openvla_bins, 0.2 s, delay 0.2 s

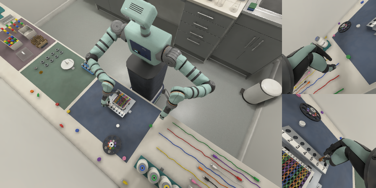R -262 78 989, 3 37 93, -58 76 -28, 6, tips 12 29 104, 20 45 105, 5 49 105. L 142 138 828, 2 38 92, 52 -79 32, 7, tips 13 -25 104, 13 -53 106, 6 -37 62. Base. Camera 1012, -2 -38 -92

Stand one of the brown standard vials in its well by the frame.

128 130 133 128 128 128 0 128 128 128 128 128 128 128 128 128 128 128 128 128 128 128 23 128 128 128 128 128 128 128 128 128 128 128 128
